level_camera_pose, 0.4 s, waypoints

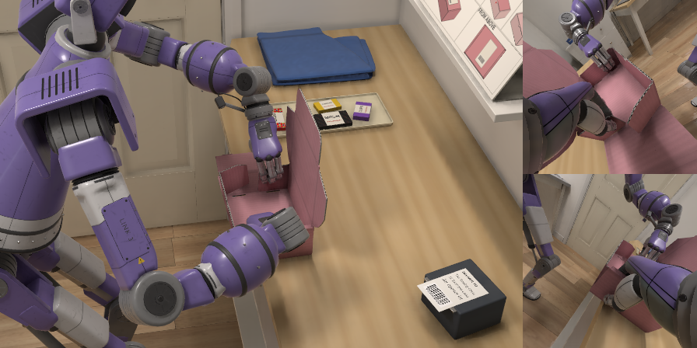R -5 1246 1331, -5 99 15, -29 -16 94, 3, tips 15 42 123, 21 61 124, 5 61 123, -12 59 121. L 10 1225 1567, 10 99 1, -22 1 98, 0, tips 14 -41 124, 18 -53 124, 3 -53 126, -12 -53 122. Base. Camera 2023, 0 61 79, 100 0 0
R499812583495599515471484594003t500500500i500500500m500500500r500500500 L503806642510599501478501598000t500500500i500500500m500500500r500500500 B500500500

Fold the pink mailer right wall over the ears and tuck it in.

R499811583495599515471484594000t500527486i499479490m500494497r500494498 L502807642513599502478501597000t504473487i502514494m502510495r500504498
